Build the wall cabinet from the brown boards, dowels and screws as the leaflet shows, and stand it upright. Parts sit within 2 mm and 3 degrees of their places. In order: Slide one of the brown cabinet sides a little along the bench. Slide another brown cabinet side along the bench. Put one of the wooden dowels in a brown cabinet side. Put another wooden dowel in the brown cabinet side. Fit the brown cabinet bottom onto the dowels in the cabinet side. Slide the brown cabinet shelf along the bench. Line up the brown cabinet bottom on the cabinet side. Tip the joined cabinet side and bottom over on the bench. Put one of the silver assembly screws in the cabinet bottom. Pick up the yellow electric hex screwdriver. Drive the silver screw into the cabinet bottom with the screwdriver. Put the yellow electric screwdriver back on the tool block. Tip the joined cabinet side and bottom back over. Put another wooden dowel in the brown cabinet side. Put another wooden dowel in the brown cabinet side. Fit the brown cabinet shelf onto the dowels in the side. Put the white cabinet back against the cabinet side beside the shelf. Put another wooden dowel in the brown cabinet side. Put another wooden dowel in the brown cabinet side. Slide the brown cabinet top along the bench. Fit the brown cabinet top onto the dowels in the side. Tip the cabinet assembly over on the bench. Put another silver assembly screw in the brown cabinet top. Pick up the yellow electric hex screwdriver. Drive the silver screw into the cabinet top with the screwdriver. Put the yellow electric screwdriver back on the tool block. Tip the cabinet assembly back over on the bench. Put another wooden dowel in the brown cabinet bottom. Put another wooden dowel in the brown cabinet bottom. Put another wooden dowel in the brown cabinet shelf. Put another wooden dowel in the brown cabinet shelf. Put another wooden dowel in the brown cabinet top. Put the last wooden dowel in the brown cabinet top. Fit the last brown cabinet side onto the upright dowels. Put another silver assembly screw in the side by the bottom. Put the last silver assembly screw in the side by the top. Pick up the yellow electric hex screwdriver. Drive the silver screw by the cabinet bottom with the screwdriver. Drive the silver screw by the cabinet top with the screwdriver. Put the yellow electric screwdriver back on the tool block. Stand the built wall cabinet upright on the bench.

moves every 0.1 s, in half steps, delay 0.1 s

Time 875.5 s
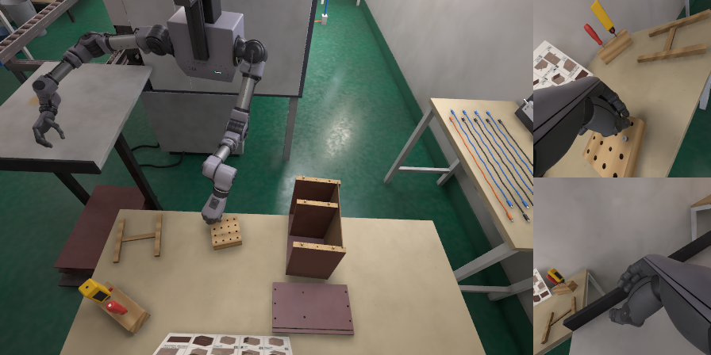C553 R274716464567550445436500423042t515518625i523576626m505576625r487576622l466576609e300662572 L453748389500600500552500585000t515458624i521442625m505450624r488457557l472460552e473716487

L552422507500502500500t501494498m500501500
L565420507t501493497
L572418508500502500500t501492497i499506498l500500499
L570418507t501492497i499507498m500502499
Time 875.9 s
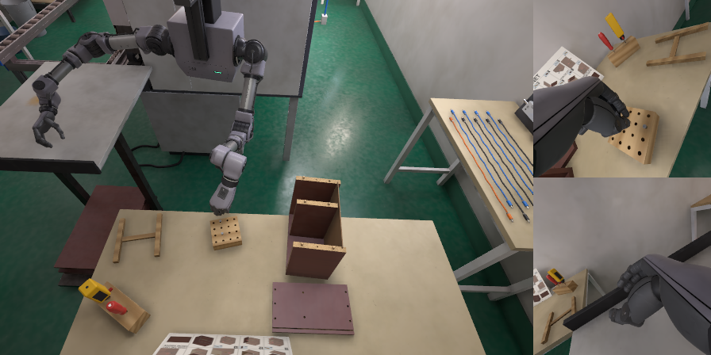C553 R275716464567550445436500423042t515518625i523576626m505576625r487576622l466576609e300662572 L466731391500600500553500585000t515458623i521442625m505450625r488457557l472460552e482715483

L569420508r500500499
L568422510
L570418509500502500500
L570418507
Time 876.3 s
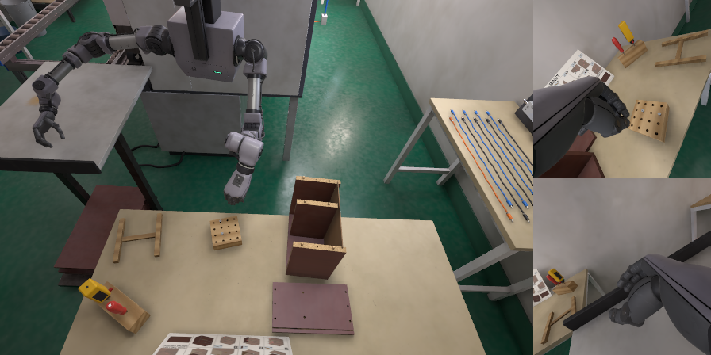C553 R275716464567550445436500423042t515518625i523576626m505576625r487576622l466576609e300662572 L481713393500600499554500584000t515458623i521443625m505451624r488457556l472460551e496711478

L569420508502502501500t501494498i500506498m500500501
L569422508t501495498i500505498m500499500r500500501
L573428509501502498500
L579430509l500500501
